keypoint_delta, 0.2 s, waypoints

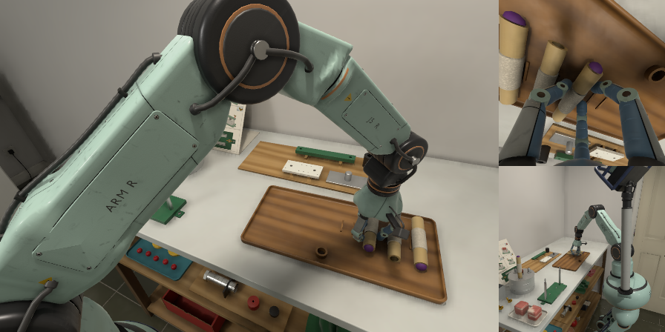R 240 514 416, 2 100 8, -90 -2 43, 33, tips 0 -26 152, 20 12 147, -20 12 147. Base. Camera 553, -5 58 81, 100 9 0

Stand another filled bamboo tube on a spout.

R502464509466502500496498491t500509497i498495499m503493498 B500500500
